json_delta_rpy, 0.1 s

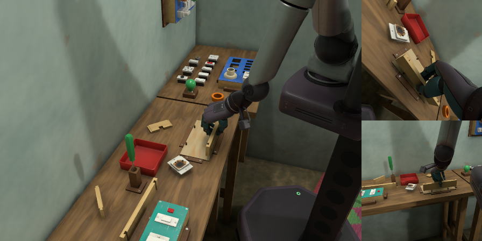R 300 296 49, 13 -27 -95, 84 54 -4, 7, tips 16 36 124, 21 59 125, 5 56 125, -12 53 122, -28 55 110. Camera -138 954 682, 54 -60 -60, -75 -66 -2

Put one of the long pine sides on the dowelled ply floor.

{"arm": {"grip": 0.00}}
